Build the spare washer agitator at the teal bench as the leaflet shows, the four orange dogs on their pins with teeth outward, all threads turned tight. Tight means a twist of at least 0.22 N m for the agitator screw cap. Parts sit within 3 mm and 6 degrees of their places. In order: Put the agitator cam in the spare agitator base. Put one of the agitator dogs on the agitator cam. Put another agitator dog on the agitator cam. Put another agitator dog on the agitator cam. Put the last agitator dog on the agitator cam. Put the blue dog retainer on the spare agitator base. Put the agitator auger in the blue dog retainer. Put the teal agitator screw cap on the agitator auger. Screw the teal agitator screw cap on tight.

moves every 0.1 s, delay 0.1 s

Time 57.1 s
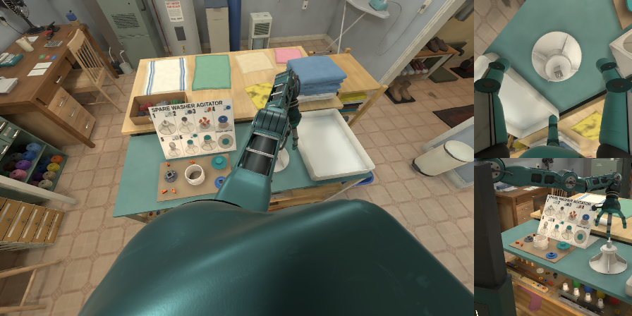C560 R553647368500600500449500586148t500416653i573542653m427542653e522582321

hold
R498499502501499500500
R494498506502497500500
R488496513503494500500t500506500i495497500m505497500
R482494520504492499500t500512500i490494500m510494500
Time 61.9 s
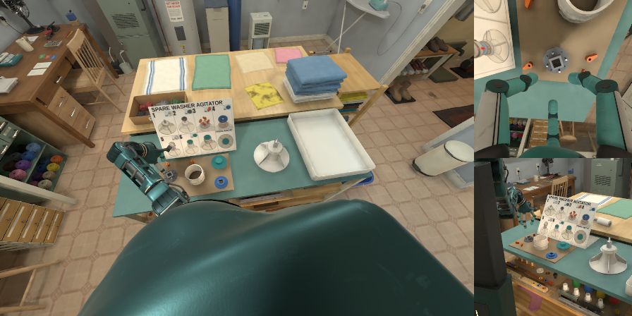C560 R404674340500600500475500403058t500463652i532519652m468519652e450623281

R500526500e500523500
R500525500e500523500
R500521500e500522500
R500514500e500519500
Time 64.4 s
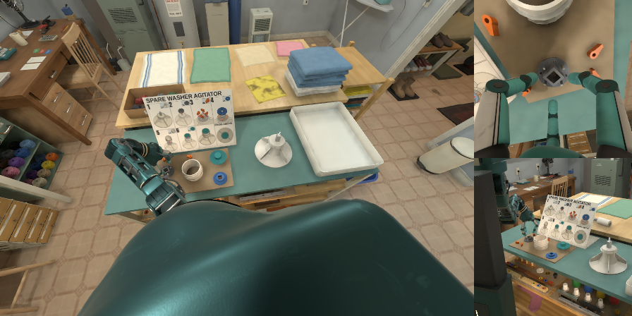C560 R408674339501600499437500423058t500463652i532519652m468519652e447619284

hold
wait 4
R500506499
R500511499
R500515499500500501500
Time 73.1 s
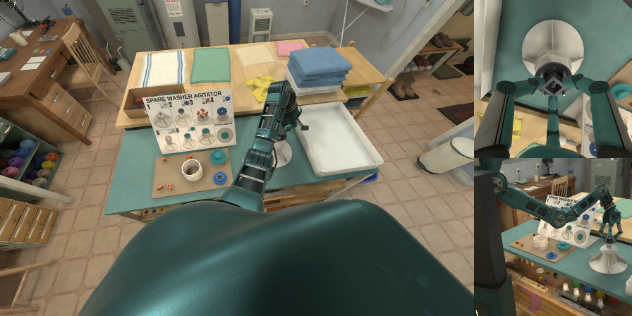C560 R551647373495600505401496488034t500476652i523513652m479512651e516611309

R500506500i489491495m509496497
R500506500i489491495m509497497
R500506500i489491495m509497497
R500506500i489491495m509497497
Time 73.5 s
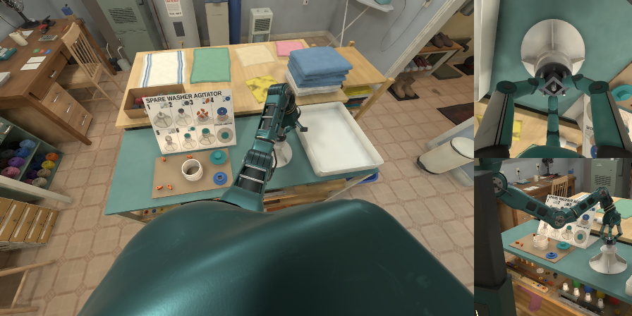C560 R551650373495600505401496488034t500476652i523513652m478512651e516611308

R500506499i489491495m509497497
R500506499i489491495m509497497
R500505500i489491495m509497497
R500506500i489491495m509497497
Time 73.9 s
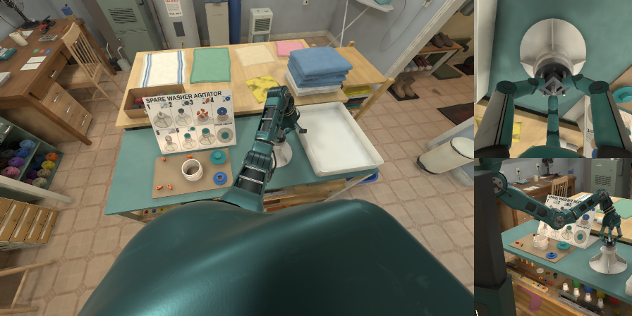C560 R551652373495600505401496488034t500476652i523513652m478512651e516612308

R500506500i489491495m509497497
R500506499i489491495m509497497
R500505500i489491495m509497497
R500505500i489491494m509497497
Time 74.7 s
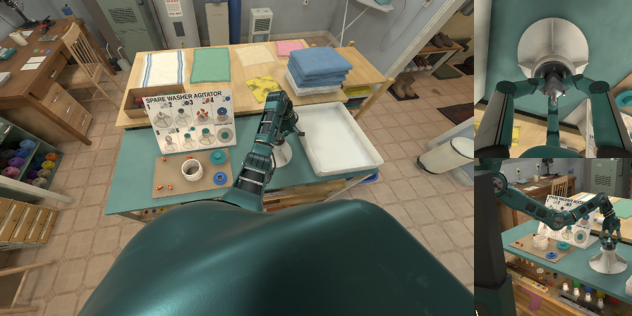C560 R551657373495600505401496488034t500475652i523513651m478513651e516613307

Rt500498500i502501500m498501500
Rt500497500i502501500m498501500
Rt500492500i506503500m494503500
R500500499t500490501i507504501m494503501
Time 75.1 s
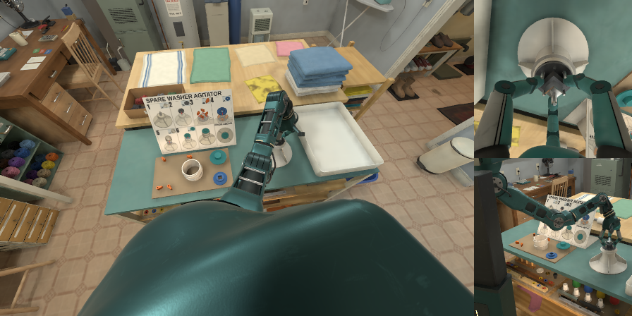C560 R551657373495600505401496488039t500473652i525514652m476514651e516613307

Rt500491501i508505501m495503501
Rt500497501i504502501m497502501
Ri500500501
Rt500501500i498499500
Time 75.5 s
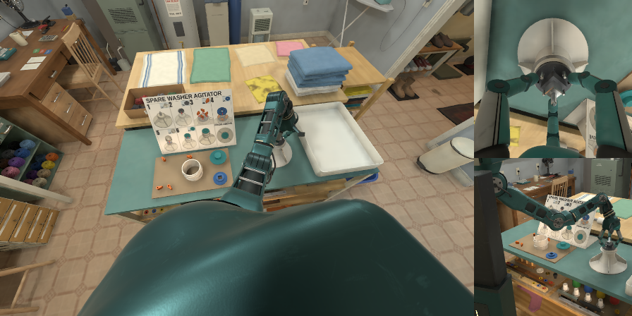C560 R551657373495600505401496488055t500464653i532519653m470517652e516613307

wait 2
R500494500
R500487500t500503500i497498500m502499500
R498476500500499500500t500509500i492496500m507496500
R494467498500498500500t500504500i497498500m502499500
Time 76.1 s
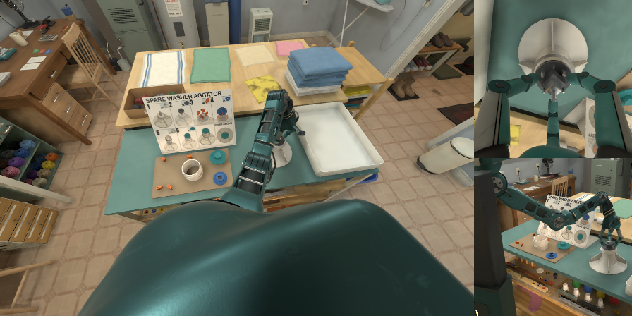C560 R551654373495600505401496488053t500465653i530518653m470517652e516613307

R483461493500495499500t500505498i493496498m507496498
R471461487500491499500t500503500i498499500m502499500
R458469480501486499500t500505500i496498500m504498500
R449478474503483498500t500503501i497498501
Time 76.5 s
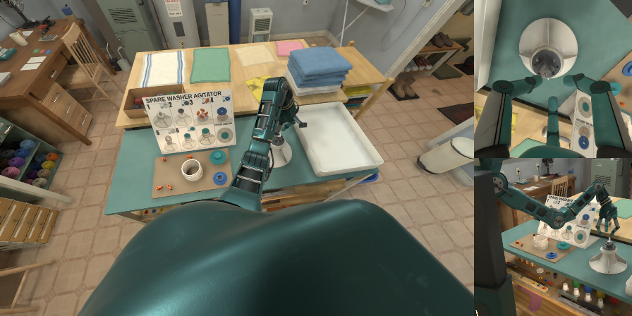C560 R545639370496600506402497481039t500472652i524514652m476514651e513613308

R445487468503481497500t500503500m503498500
R445493465504479497500t500505498i493496497m506496498
R446498463505478497500t500502500i499499500m501499500
R447502461506477497500t500503499i496497498m503498499
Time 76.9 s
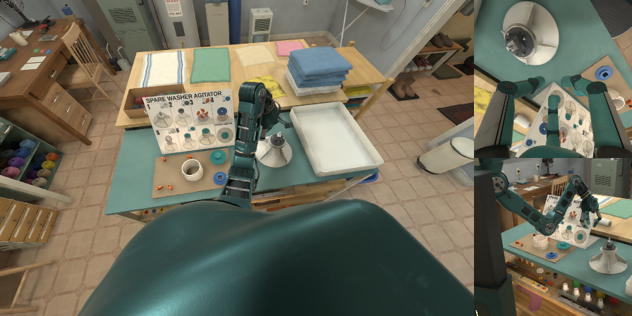C560 R524632358498599511410503456031t500476652i520512652m479512652e502624300

R448505459506476497500t500506498i492495497m507496497
R449507459505475497500t500499501i501501501m499501501
R449509461502474497500
R447512464499472497500
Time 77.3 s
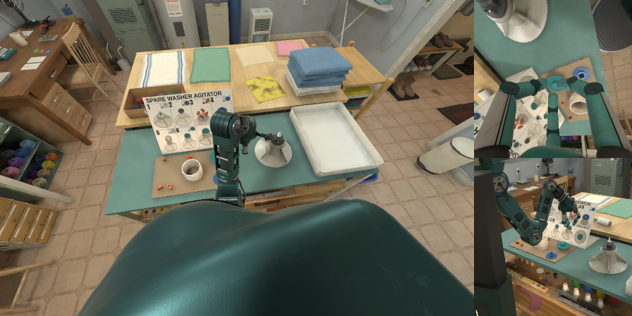C560 R502634342499598519430513430019t500481651i514508650m484509650e492635284

R445515470495469497500
R443518477492467497500
R441519486492467496500
R439521493493468497500
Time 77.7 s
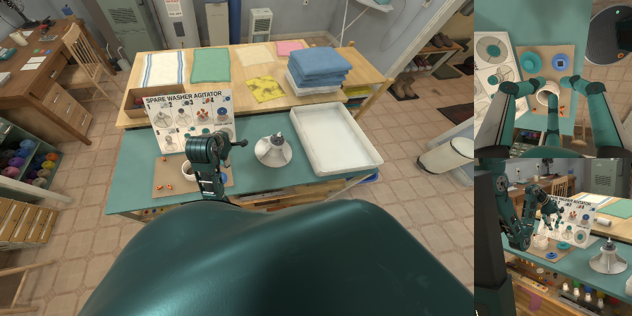C560 R480639329497599514466512407029t500477653i520511652m480512652e486640272

R438523497494471497500
R438524499495473498500
R438524497497475499500
R439526495498476499500
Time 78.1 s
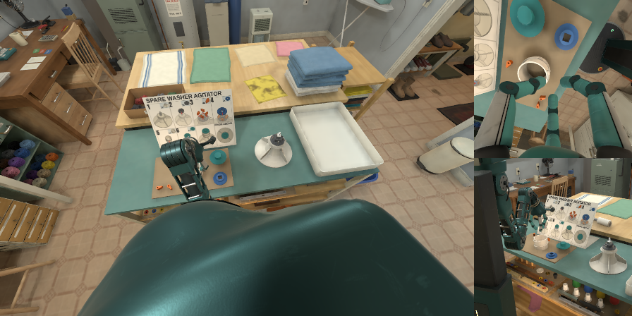C560 R455648327499600504508504400029t500477653i520511653m480512652e479640269

R441529491498478499500
R444531488498480500500
R451532486499484501500
R459533487500487501500
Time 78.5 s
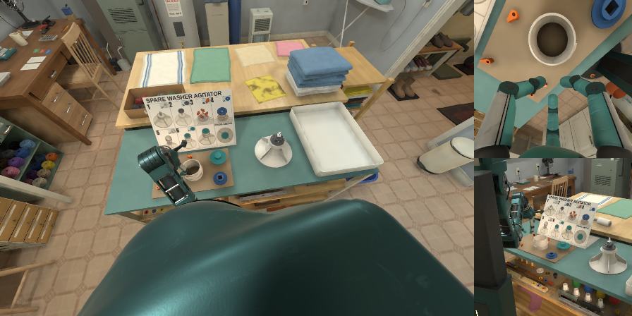C560 R431659323501600500538500408029t500477653i520511653m480512652e473640267

R471532490500492501500
R482529493500495501500
R491523496
R497515498
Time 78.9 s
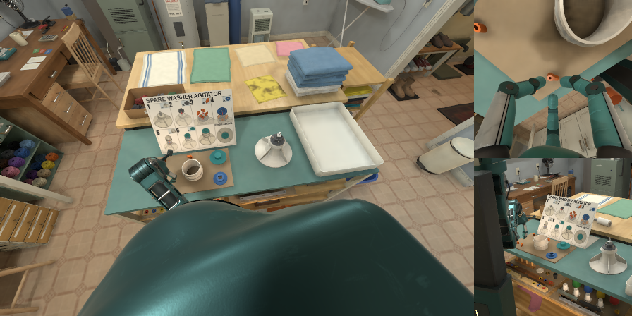C560 R419672319501600500550500414029t500477653i520511653m480512652e472640263

R499507500
hold
hold
R500500500
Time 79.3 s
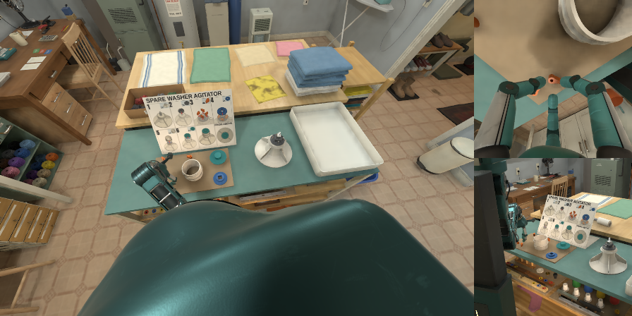C560 R418676319500600500551500414029t500477653i520511653m480512652e473641262

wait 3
R499505501
R499510501
R499514501
R500514500
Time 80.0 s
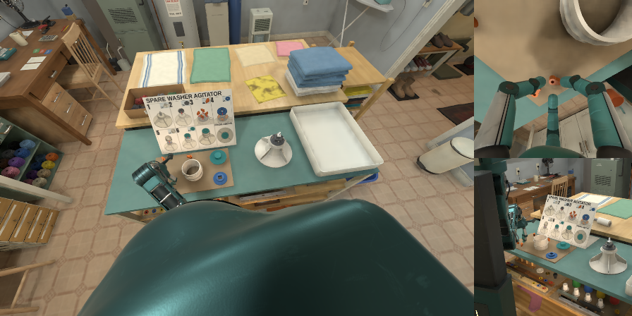C560 R417678319500600500551500414029t500477653i520511653m480512652e473641262

R500512500
R500509500
R500506500
hold
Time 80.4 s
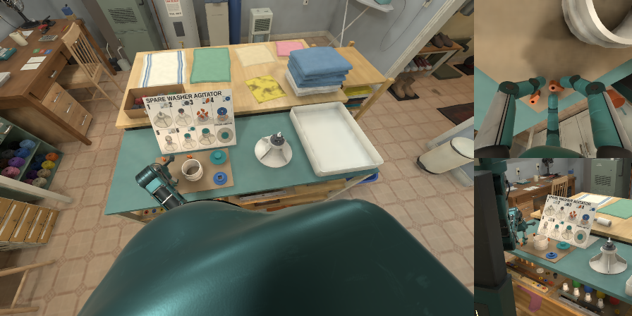C560 R417683319500600500551500414029t500477653i520511653m480512652e474641261

hold
Rt500504500i497499500m502499500
Rt500506500i496497500m504498500
hold
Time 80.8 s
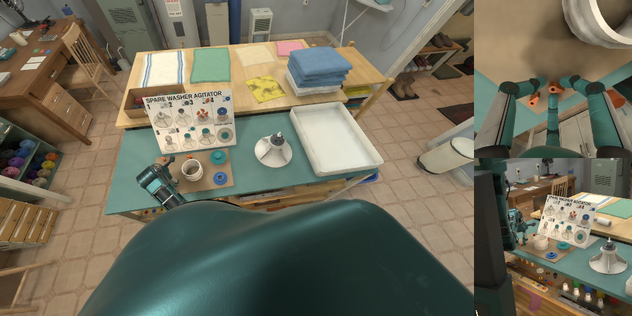C560 R417683319500600500551500414027t500479653i519511653m480511652e474641261

Rt500506500i495497500m504498500
Rt500506500i495497500m504498500
Rt500506500i495497500m504498500
Rt500506500i495497500m504497500
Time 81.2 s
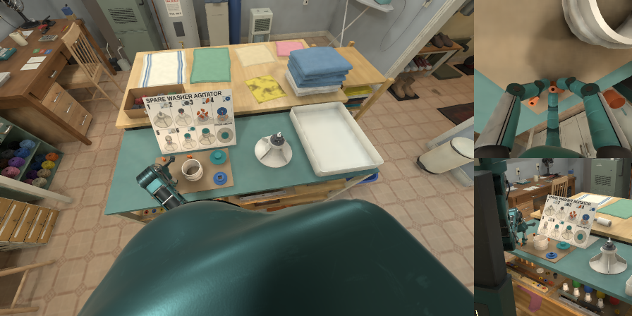C560 R417683319500600500551500414014t500486653i513508653m485509653e474641261

Rt500501499i499499499m501500499
Rt500504497i495497497m505497497
Rt500506496i492496495m508496495
Rm507496496
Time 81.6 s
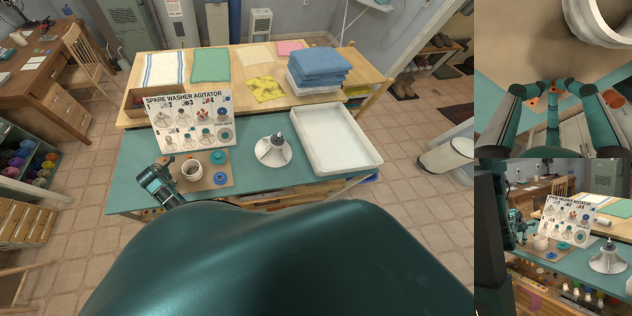C560 R417683319500600500551500414011t500488652i512507653m486508652e474641261

Rm507496497
hold
Rt500505498
hold
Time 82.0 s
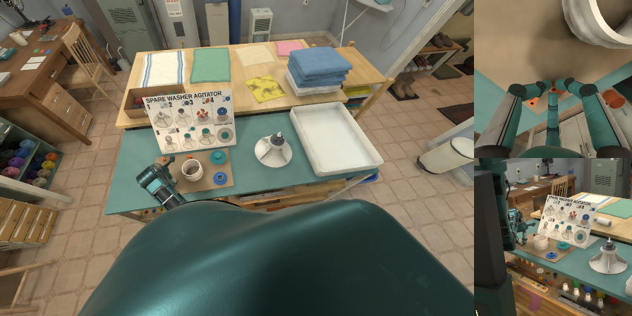C560 R417683319500600500551500414010t500489652i512507652m486508652e474641261

R500499500
R500494500
R501488500
R506478503500501500500
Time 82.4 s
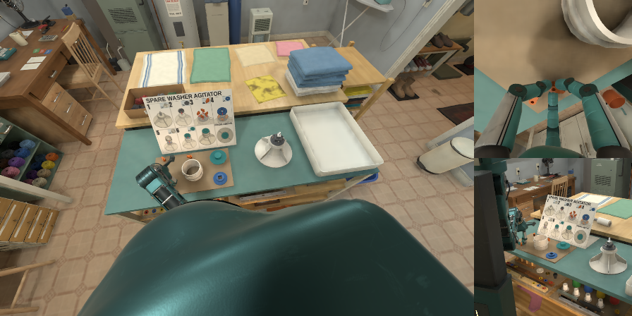C560 R417682319500600500551500414010t500489652i512507652m486508652e474641261

R514470506500502500500
R526464513500505500500
R537463519499508500500
R544467527499511500500
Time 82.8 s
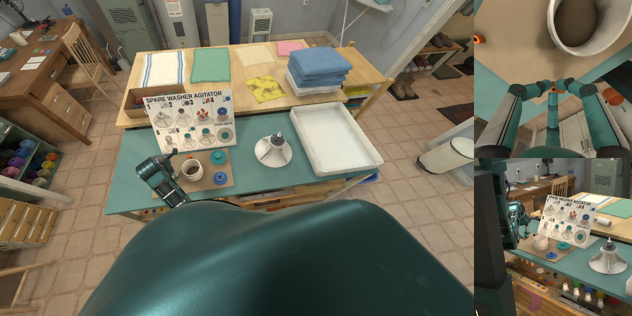C560 R427667324499600500545500411010t500489652i512507652m486508652e475641265

R547472532500513499500
R547477537500514499500
R547481540500514499500
R547484541500515499500
